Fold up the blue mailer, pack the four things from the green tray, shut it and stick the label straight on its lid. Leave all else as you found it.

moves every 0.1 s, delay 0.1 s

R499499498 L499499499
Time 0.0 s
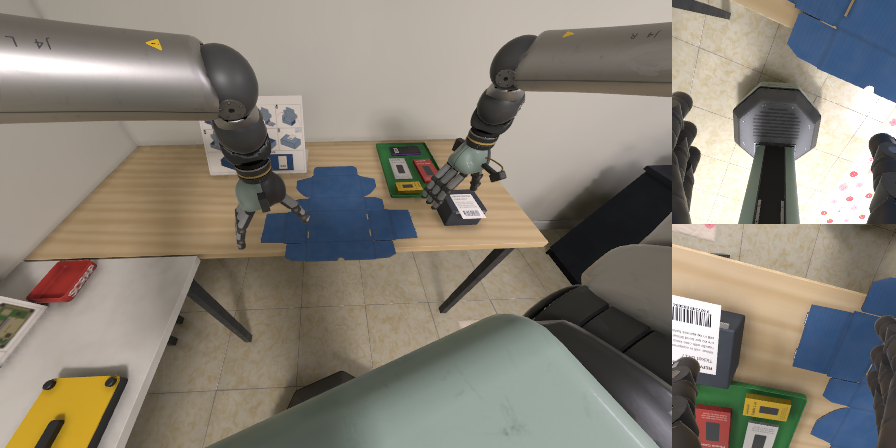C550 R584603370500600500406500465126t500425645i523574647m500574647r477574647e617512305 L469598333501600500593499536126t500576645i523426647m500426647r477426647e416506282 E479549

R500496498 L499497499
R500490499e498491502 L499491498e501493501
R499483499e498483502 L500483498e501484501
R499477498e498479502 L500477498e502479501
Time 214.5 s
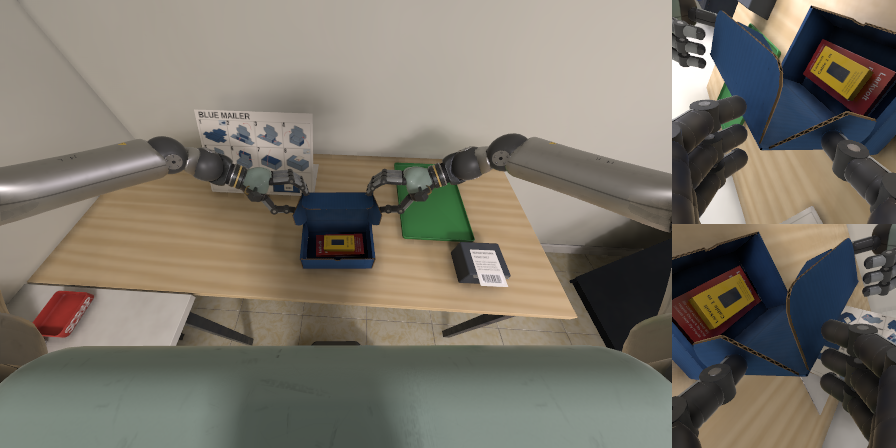C556 R533622355416554500450423539056t500462645i523536647m500536647r477536647e632559290 L478621354584553502452578459056t500538645i523464647m500464647r477464647e376556289 E500556

R489505497501500500500 L511504498501500500500
R494505491506497501500 L506505491505503499500
R498506484510494503500 L503507484510506498500t500500501
R500507481512493503500 L501507481513508498500
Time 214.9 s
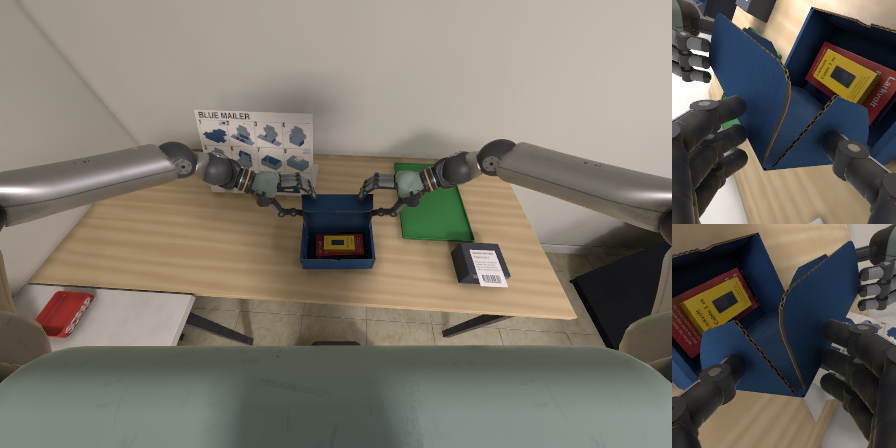C556 R529624353415553500450420533056t500463645i523536647m500536647r477536647e631560291 L481624352585553502451580465056t500538644i523464647m500464647r477464647e377557291 E500556

R500506482513492502500 L501506482513508498500t500500501
R499507483513492502500 L501507483512508498500
R499508483512493502500 L501508483512508499500
R500509483511493501500 L500509483511507499500
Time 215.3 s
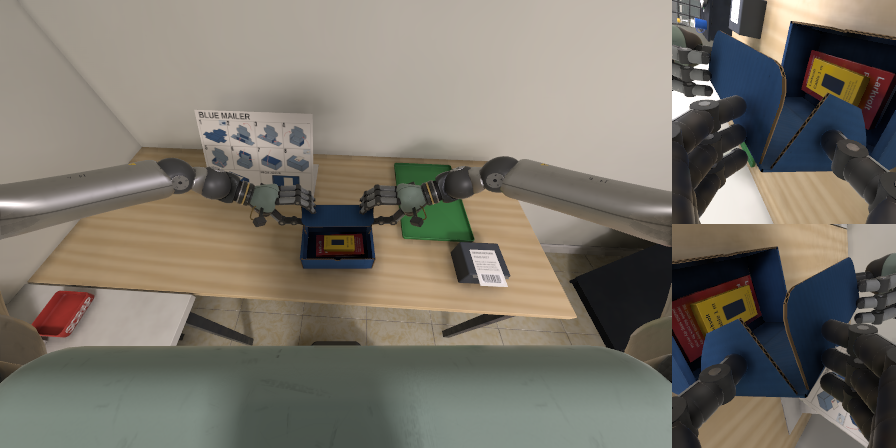C556 R529627345414550500450414511056t500463645i523536647m500536647r477536647e634562287 L482627345586551501450586487056t500537645i523464647m500464647r477464647e374559287 E500556

R500508483509494500500 L500509482509505499500
R499509482506497500500m500499500 L501510481506503500500
R500510482503499501500 L501511482503501500500
R500511482502500501500 L501511482502500500500
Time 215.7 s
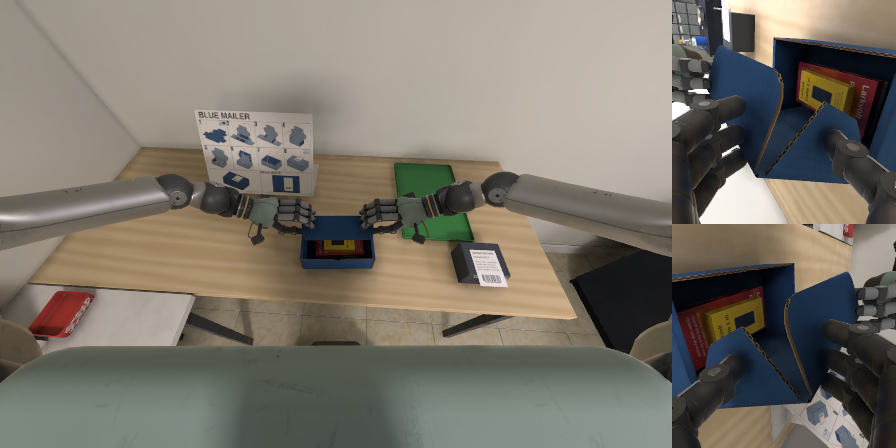C556 R529631339414551500449414498057t500462645i523536647m500537647r477536647e636563283 L482630338586550502450586500058t500538645i523464647m500463647r477464647e372560284 E500556

R501512482502500500500 L500512483502500500500m500502499
R504513483502500500500 L497513483502500500500t500499499
R506514484502500500500 L494514484502500500500m500502499
R507515485502500500500e503501494 L493515485502500500500m500503500
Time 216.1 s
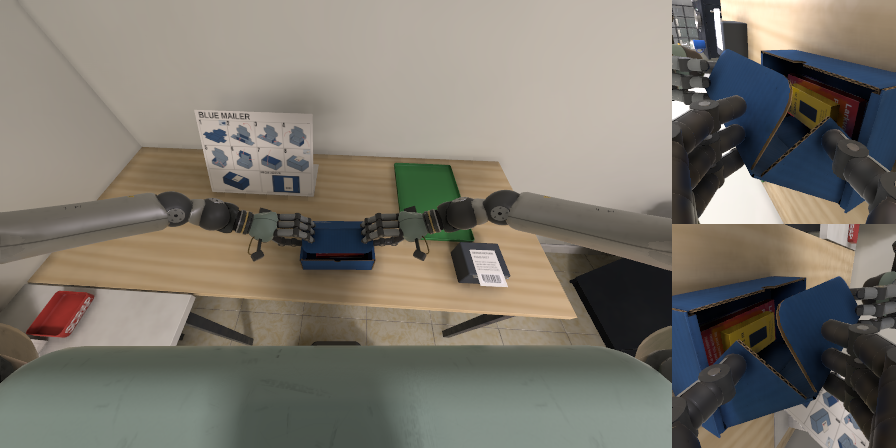C556 R530637331414550501450414495057t500462645i523536647m500536647r477537647e638565279 L481637331586550503450586503057t500538645i523464647m500463646r477463647e370562280 E500556

R507514487 L492515486502500500500m500501500
R504508492501500500500r500498500 L495509492r500502500
hold
Lr500503500
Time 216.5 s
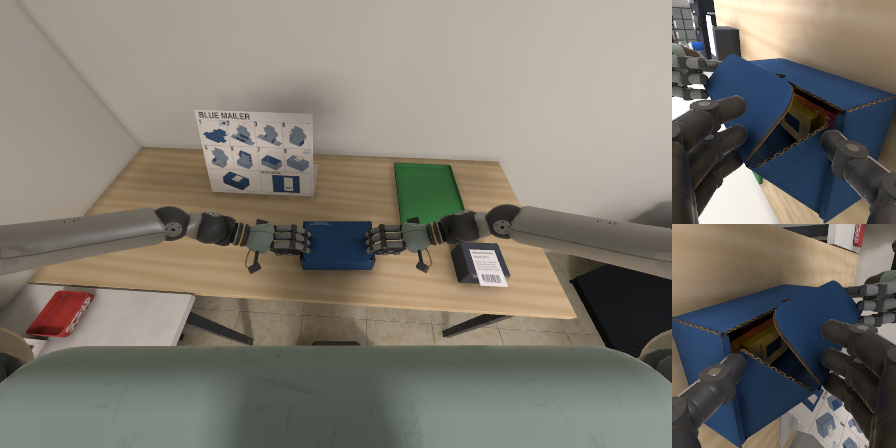C556 R533642327413550502450414494056t500462645i523536647m500536647r477537647e640565276 L479642327586550505450586505055t500537645i523464647m500465646r477462647e369564277 E500556

R500500499r500498500 Lm500499500r500504499
hold
Rr500497500 Lr500505499
L497492499505505505500t500497500i500504500m500503500r500501500
L492480499514514514500t500495500i500505500m500505500r500499500e500474507
L492471499520520521500i500505500e503466512
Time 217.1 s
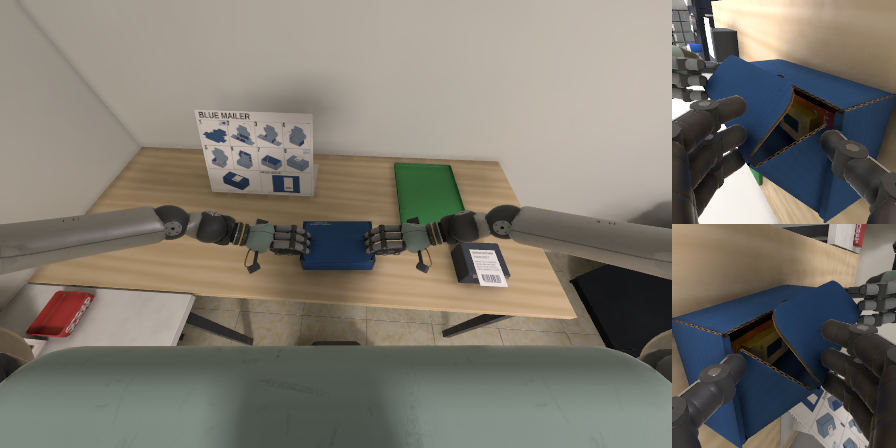C556 R533642327414550502450414493056t500462645i523536647m500536647r477536647e640565276 L478641326585552503447585509055t500537645i523465647m500464646r477464646e369563277 E500556

L498470499521521524500t500499500i500501500m500500501r500501500
Rr500498499 L509473497522522525500t500496500i500502500m500501500r500505500
L520477495522523525500t500499500r500501500
L527481494522523525500t500498500m500503500r500503500
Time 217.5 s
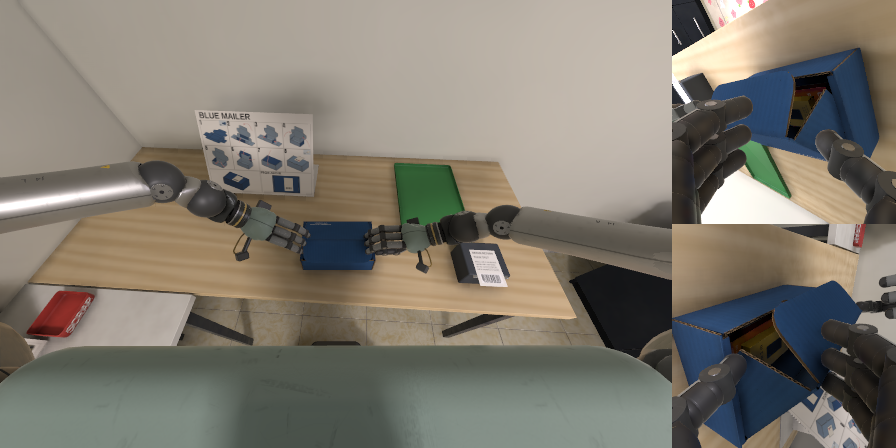C556 R533642327414550502450414493056t500462645i523536647m500536647r477536647e640565276 L477630326564577501433555550048t500533645i523468647m500467647r477464646e372550284 E500556

L530486494522522525500m500501500r500500501e556463554
Rr500498500 L531491495522521524500t500495499i500502499m500502500r500503500e569463553
L530498495521520523500t500499500i500501500m500501500r500501500e579467547
L529503495521521523500r500504500e588477541
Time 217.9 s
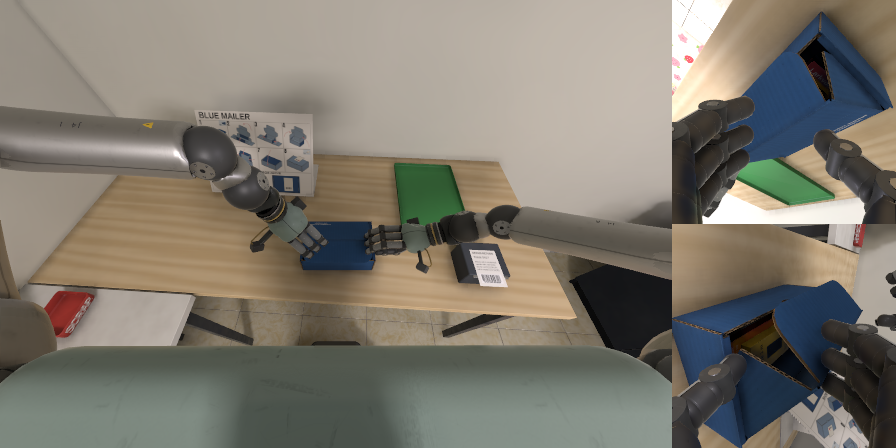C556 R533642327413550502450414493056t500462645i523536647m500536647r477536646e639565276 L488625324534593513443509582044t500531645i523470647m500469646r477466647e394535306 E500556

L528507496520520522500i500499500e594485531
L529509496520519522500t500502500
L528510495520520522500
R501497501500500499500 L526511496519519520500
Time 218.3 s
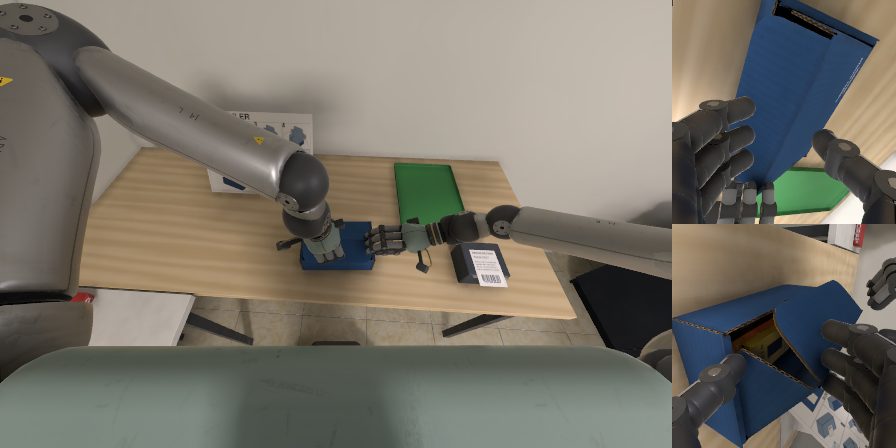C556 R533642327413550502450414493056t500462645i523536647m500536647r477536646e639565276 L501628323509593536475467591043t500531645i523470646m500470646r477470647e435526320 E500556

R506485515500499491500 L515513500512511512500e563500492
R508475532499498483500 L504515504e528498494
R497486545499498479500 L497510504e509498497
R485506551499498479500r500501501
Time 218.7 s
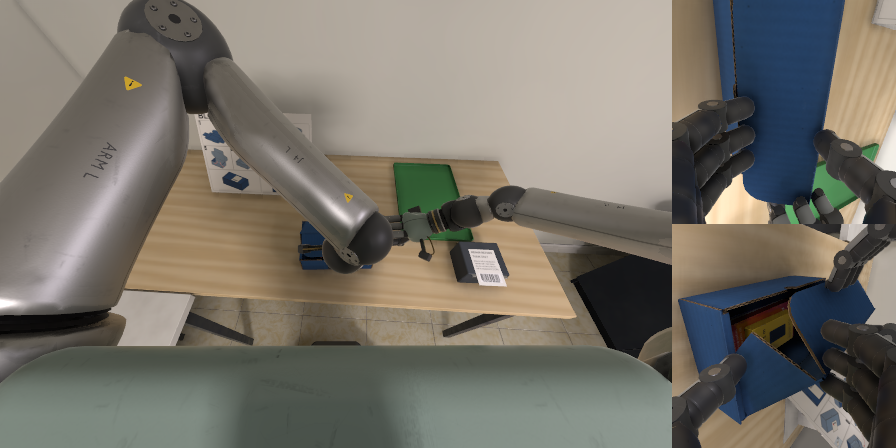C556 R534638332418557501443418493058t500462645i523536647m500538647r477535646e636561281 L507633323499586552499448586044t500532645i523470646m500470646r477470647e462525319 E500556

R479515552499498480500r500501500 Lt500499501
R479518553500498479500 L500500500500500500500
R479520551500499479500i500494500r500501500 Lt500499500
R479523547500499480500i500494500e427492547
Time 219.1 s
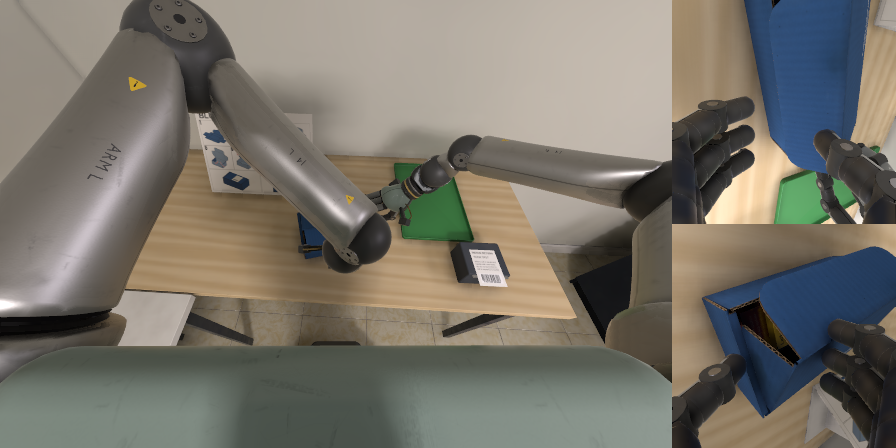C556 R528642356441580497420441492057t500462645i523540647m500537647r477535647e618557305 L507635324499586552499448586044t500532645i523470646m500470646r477470647e464525318 E500556

R479533530501500486500e440503533
R481542510501500493500i500498500
R488538498 L500502499e500499500
R497533494i500500501m500495500 L501505502e502498499
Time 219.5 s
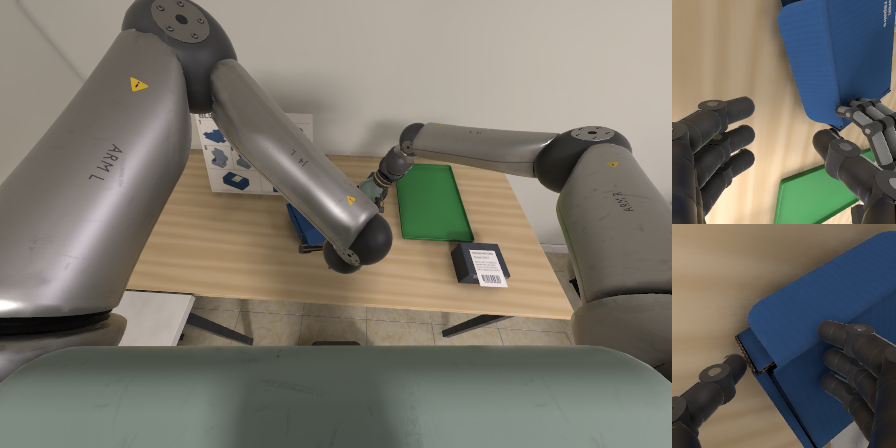C556 R520655369456590495411456491060t500462645i523534646m500540647r477538646e595558318 L508635324499586552499448586044t500531645i523470646m500470646r477470647e465525318 E500556

R498533492i500499501r500497500 L500509508
Ri500497502m500491500r500494500 L498512512
R496529492499500492500m500488501r500491501 L495512514
Ri500494503m500485501r500490501 L496510513
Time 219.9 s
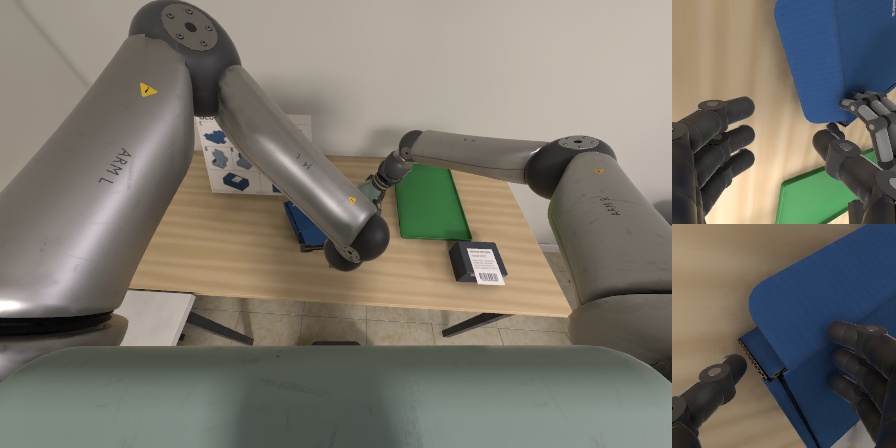C556 R519657371451587496413451491065t500462645i523540644m500545646r477543646e593562320 L507639328499585552499448585044t500531645i523470646m500470646r477470647e463526320 E500556

Rm500484501r500488501 L498507512
Ri500493504m500483501r500487501 L499506512
Rm500482500r500487501 L498507509
Ri500493504m500481500r500486501 L498507504e496510503
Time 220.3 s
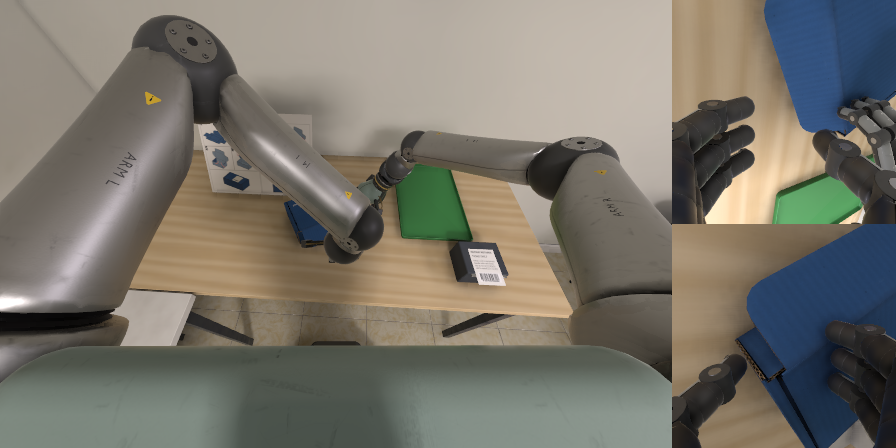C556 R519657371450587496414450490063t500462645i523538645m500543646r477541646e595562319 L507642333499586552499448585044t500531645i523470646m500470646r477470647e461529322 E500556

Ri500494504m500480499 L498505502
Ri500494504m500480499r500486500
R499501501500500500500t500498500i500497504m500481499r500488500 L499500501
Ri500498504
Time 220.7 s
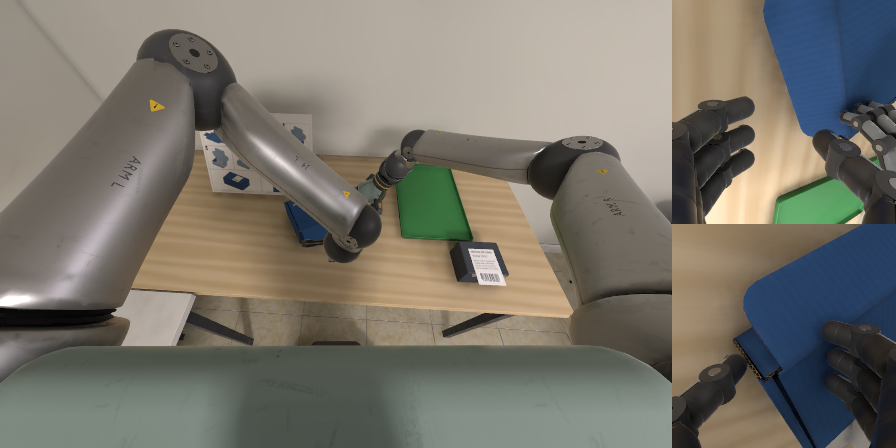C556 R519656371450586496414450490060t500462645i523535646m500540647r477538647e595561320 L507644334499585552499448585044t500531645i523470646m500470646r477470647e460532323 E500556

Ri500501501
Ri500502499m500490499r500501500
R499505496i500504499m500492499r500504500
Ri500504498m500493499r500505499
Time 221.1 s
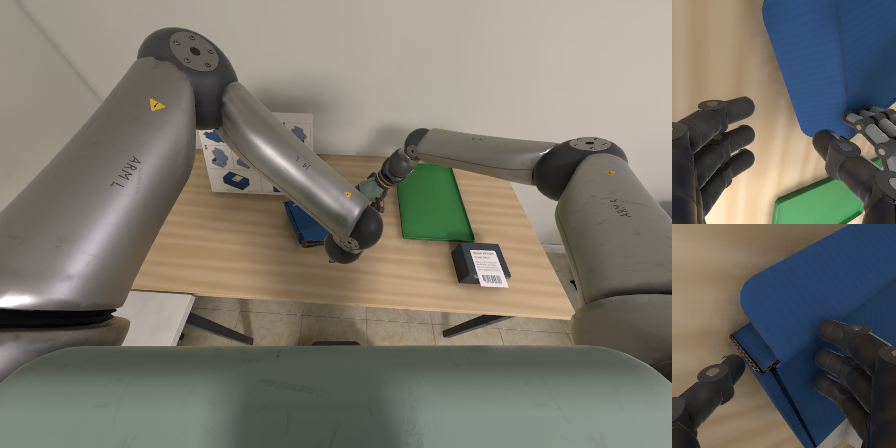C556 R519654370447585496416447490053t500461645i523533649m500532647r477530647e597561317 L508644332499586551499449586044t500531645i523470646m500470646r477470647e462531320 E500556

R500504497i500505498m500494499r500506499
R500503497m500495499
R499501497i500501499m500496499r500503500
Rm500497499
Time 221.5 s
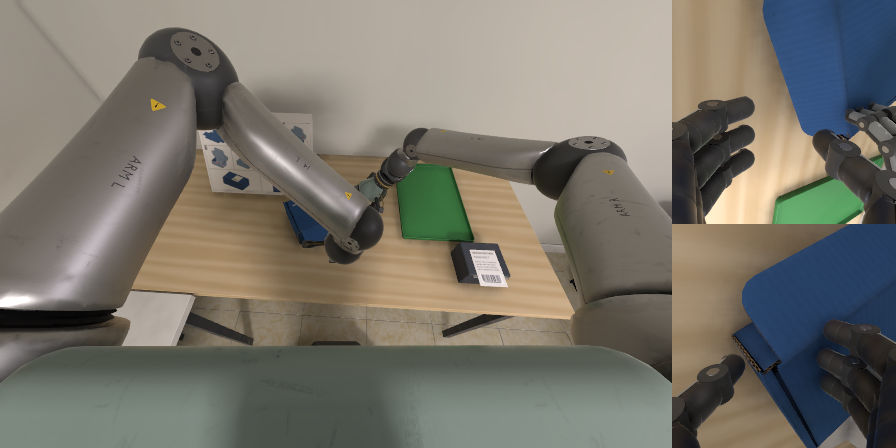C556 R519655371449586496415449490054t500461645i523538646m500533647r477536646e597561317 L508644332499586552499448586044t500531645i523470646m500470646r477470647e462531320 E500556

R499500498500500497500i500499500 L499498498
R500498498501500490500m500499500 L499490496
R500496498502500484500m500499500 L499482493
R499495498502500481500m500499500 L498479492
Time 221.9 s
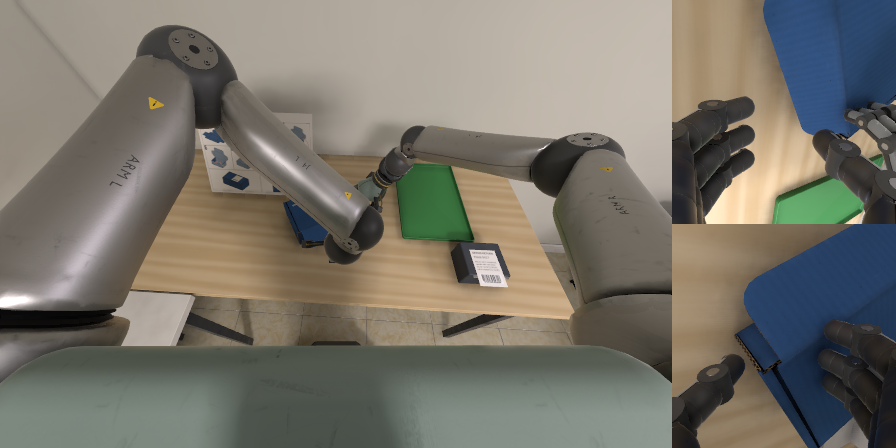C556 R519654370452587496413452491055t500461645i523538646m500533646r477537646e595559318 L508643332499586552499448586044t500531645i523470646m500470646r477470647e461530320 E500556

R498496498502500481500m500499500 L495480490e496482496
R498497498502500481500m500499500 L491478485e502472490
R499498498502500483500m500500501 L487479480e502471489
R501500495501501489500m500500501 L485480476e502472488
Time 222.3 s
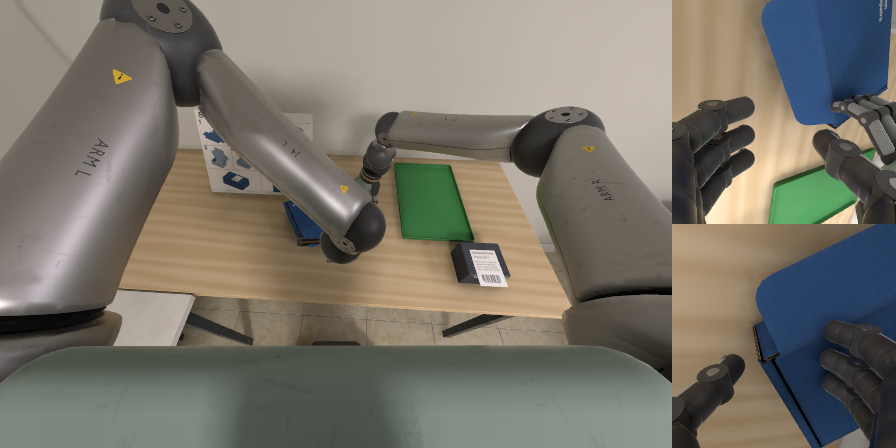C556 R520652370479598499403479490057t500461645i523537646m500535646r477537646e583552322 L506633327500586552499448586044t500531645i523470646m500470646r477470647e462521317 E500556

R503503490500502495500m500500501 L483482476e504470485
R505504482500504498500m500500501 L483483475e503473486
R507504474500506499500 L485484477e497481491
R508504467500507499500m500500501 L491491487e496491496
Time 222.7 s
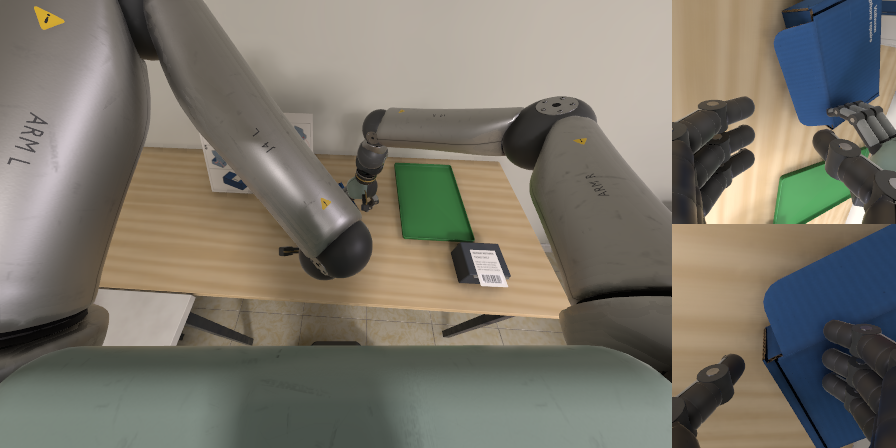C556 R521651367488599501401488493059t500461645i523537646m500537646r477537646e581550323 L499625317500586552499448586044t500531645i523470646m500470646r477470647e464508311 E500556

R508504463499508499500 L497497496
R508504460499509499500e521502493 Le499501501
R508502458499511500500e521501493
R508499459500511500500m500501499 L499500499
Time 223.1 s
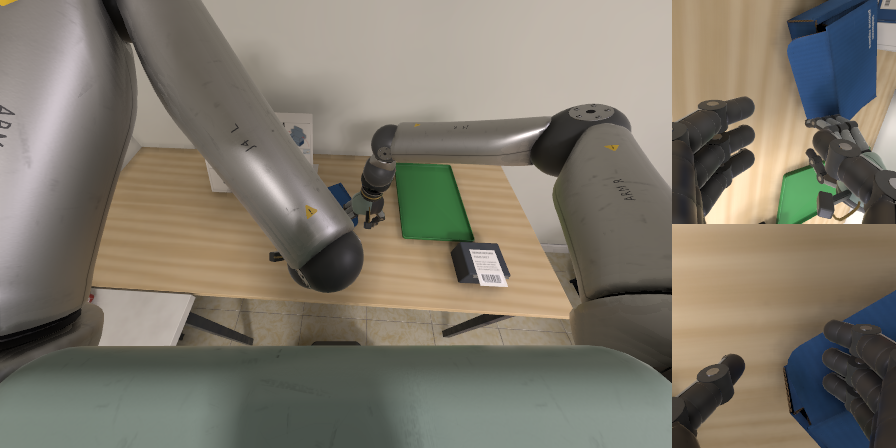C556 R524652355489599502401489504059t500461645i523537646m500537647r477538646e591551320 L496622314499586552499448586044t500531645i523470646m500470646r477470647e464505310 E500556

R508499458500511500500
R507499461500510500500
R505499466499509500500
R504499471499507500500
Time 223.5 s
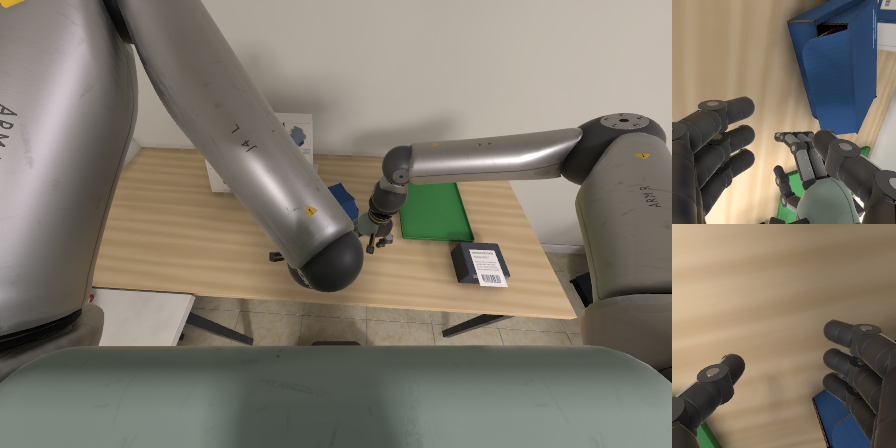C556 R528652337490599504403489521059t500461645i523537646m500538646r477537646e600552316 L496623314499586552499448586044t500531645i523470646m500470646r477470647e463505310 E500556

R503500477500506500500
R502500484500504500500
R501500489500503500500
R500499494
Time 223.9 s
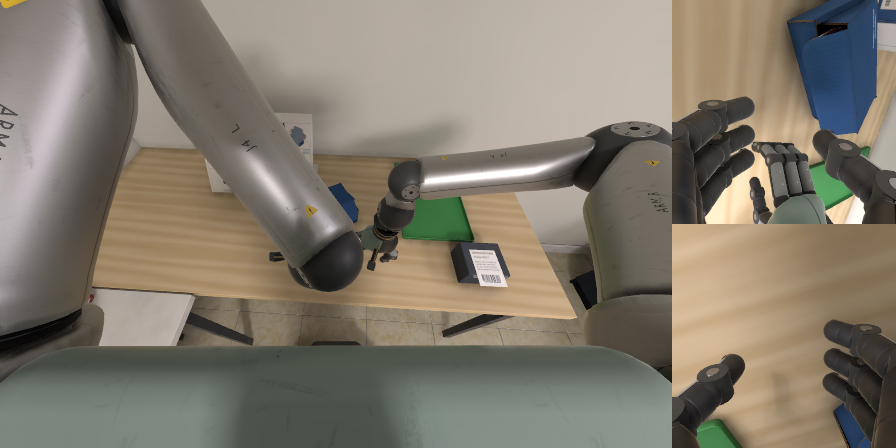C556 R530652326490599505406489531060t500461645i523537646m500538646r477537646e603554315 L496623314499586551499449586044t500531645i523470646m500470646r477470647e463505310 E500556

hold
hold
hold
hold
hold
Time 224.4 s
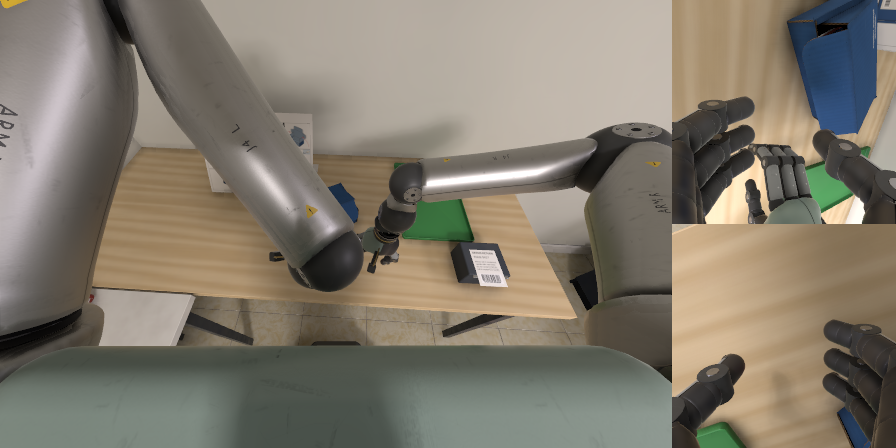C556 R530652324490599505406489533060t500461645i523537646m500538646r477537646e604554314 L496623314499586551499449586044t500531645i523470646m500470646r477470647e463505310 E500556

R498500499e496496502
Re497496502 L499500498
hold
hold
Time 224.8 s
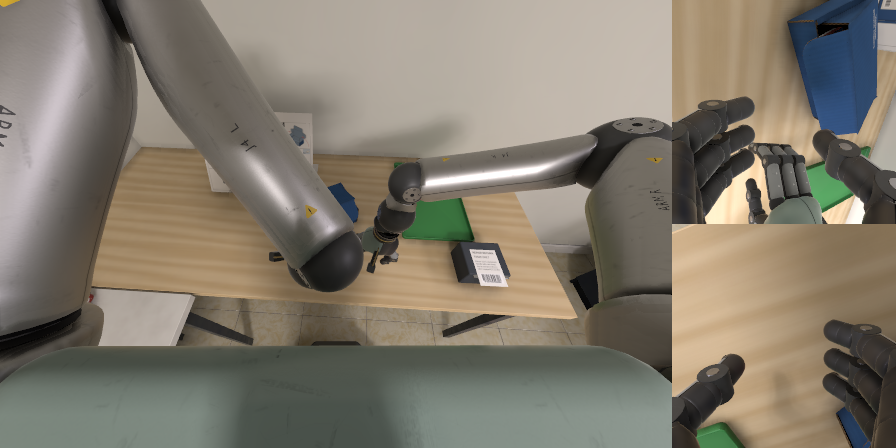C556 R530652324491599505406489532060t500461645i523537646m500538646r477537646e603552315 L496622314499586551499448586044t500531645i523470646m500470646r477470647e463505310 E500556

R501499501500499502500 L497499499
R507496513502492511500t500504500i500496500m500496500r500496500 L490500501
R513493525504486520500t500505500i500495500m500493500r500495500 L482500504
R518492531506483524500t500505500m500494500r500495500 L480500504e472504510
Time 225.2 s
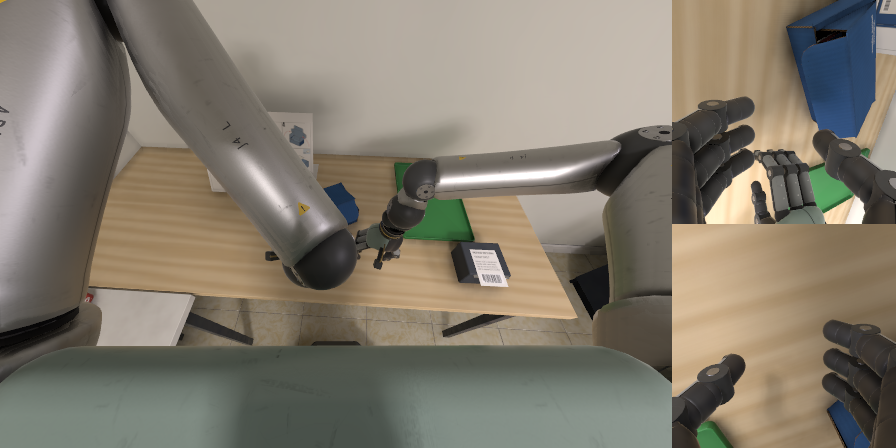C556 R532651328479598506405478525057t500462645i523536646m500537646r477536646e610553311 L493622314499586551499449586044t500531645i523470646m500470646r477470647e462505310 E500556

R518492532506483525500t500505500i500495500m500496500r500495500 L480501504e455534525
R514493533506483526500t500505500i500495500m500496500r500495500 L483502503e452550529
R511494534507483525500t500505500m500496500 L488502503e471536516
R507495521505489516500t500503500i500499500m500499500r500499500 L496500501500500500500
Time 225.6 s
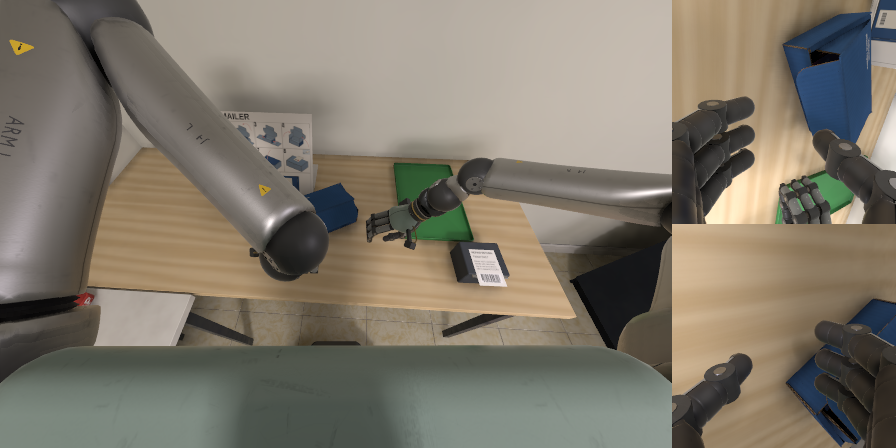C556 R537649341447585504415447501047t500466645i523531646m500531646r477531646e628557295 L486623317500586551499449586044t500531645i523470646m500470646r477470647e444517318 E500556

R504497506t500501500r500499500
Rt500501500i500500501m500500501
Rt500505499i500497500m500497500r500497500
R497499500501500502500t500501500i500498500m500498500r500499500 L497500500
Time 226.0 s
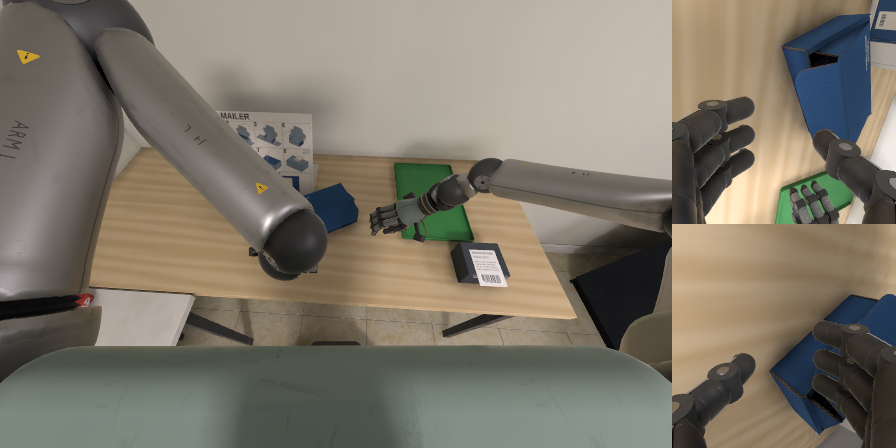C556 R539647347435576502424436491043t500469645i523530647m500530647r477529647e630558292 L486623317499586551499449586044t500531645i523470646m500470646r477470647e443520319 E500556

R493499512503493510500t500504499i500498499r500498499 L489500506495499500500e469492496
R490498526505486520500t500499500i500499500r500501500 L480499512490499500500e445483488
R487497533506483525500i500500501 L475498516487500499500e432489483
R486498533506483526500i500501500r500501500 L474498516487500499500
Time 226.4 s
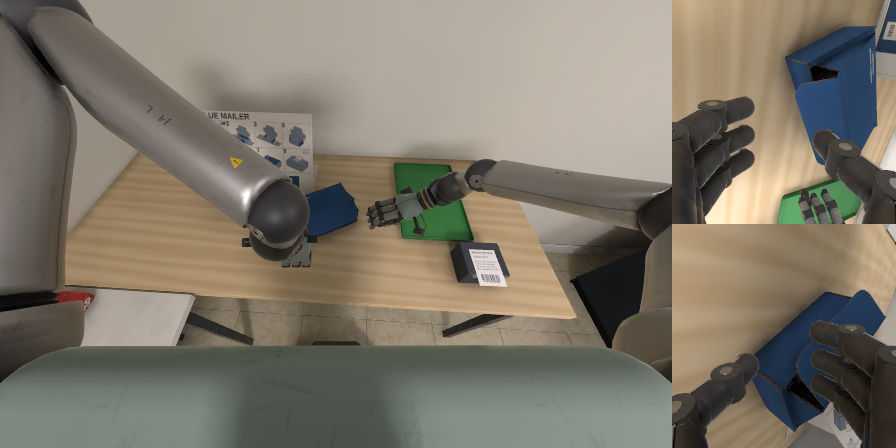C556 R536646354421561496441423478039t500471644i523527646m500528646r477528646e627562295 L480623321499590543499457590044t500531645i523470646m500470646r477470647e431516317 E500556

R487498529506485523500 L477498515488500499500
R489498526506486521500 L480498513489500500500
R492497521505489517500 L485498509492500500500
R495498510503494510500 L492498504496500500500
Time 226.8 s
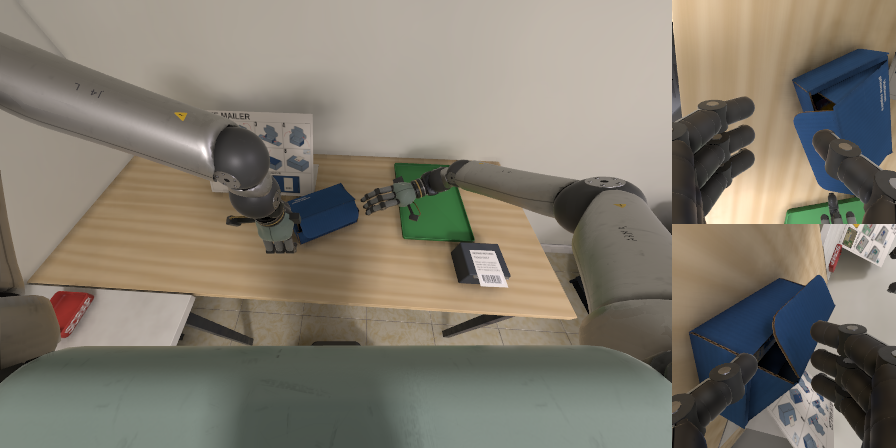C556 R532645365408536482473412462040t500470645i523528646m500528646r477528646e610572307 L472623326500596528499472596044t500531645i523470646m500470646r477470647e409517309 E500556

R499498501
L500499498500500500500
hold
hold
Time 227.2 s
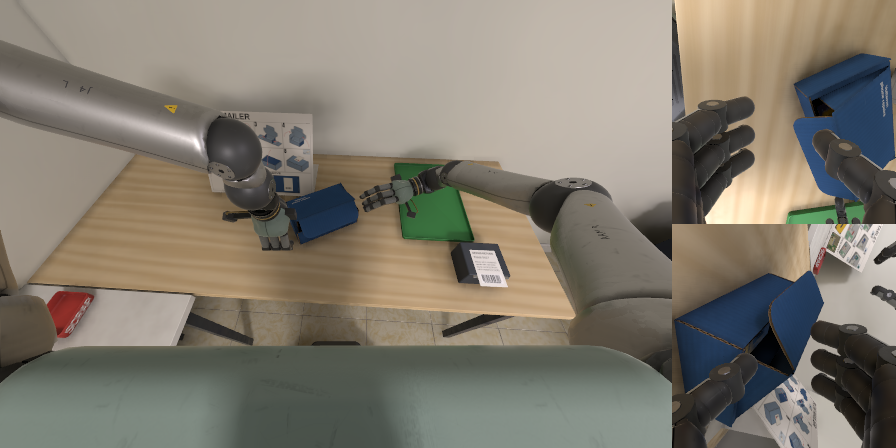C556 R531645368407528478483411458040t500470645i523528646m500528646r477528646e603576310 L470623327500597524499476597044t500531645i523470646m500470646r477470647e405518308 E500556

hold
hold
L500499500
hold
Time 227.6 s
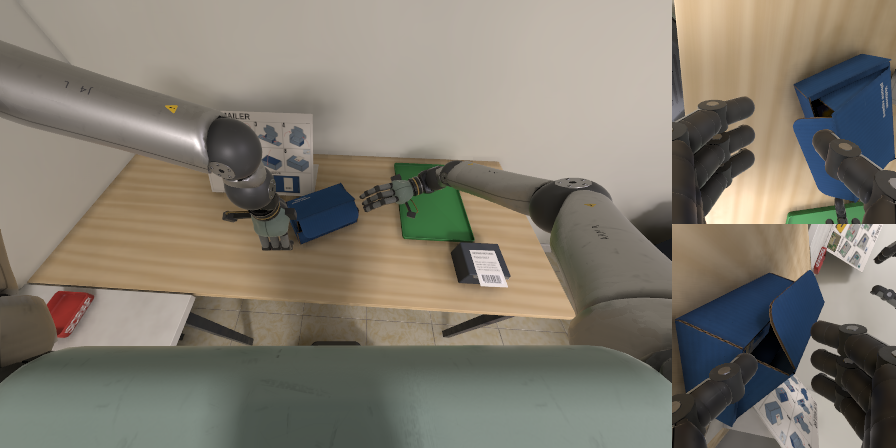C556 R531645368407528478483411458040t500470645i523528646m500528646r477528646e603576310 L470623327500597524499476597044t500531645i523470646m500470646r477470647e405518308 E500556

hold
R492501495
R485502492500501500500
R483502491
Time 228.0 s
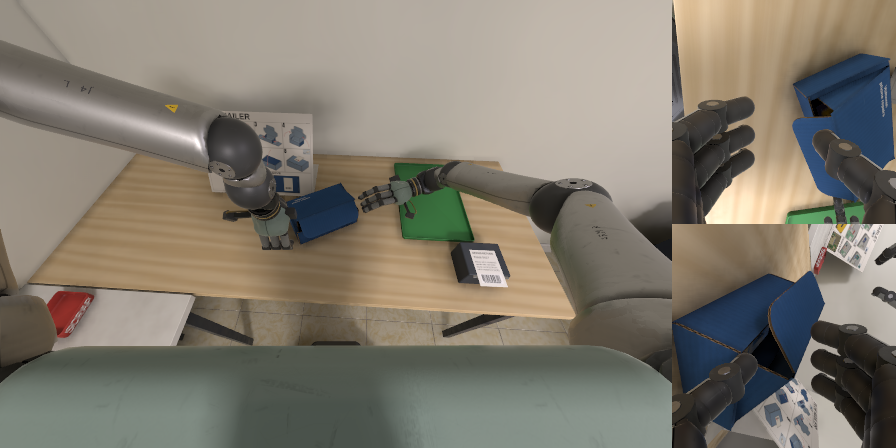C556 R528645367407528478483411459040t500470645i523528646m500528646r477528646e603576310 L470623328500597524499476597044t500531645i523470646m500470646r477470647e405518308 E500556

R485500492
R485499491
R486499492
R486499492
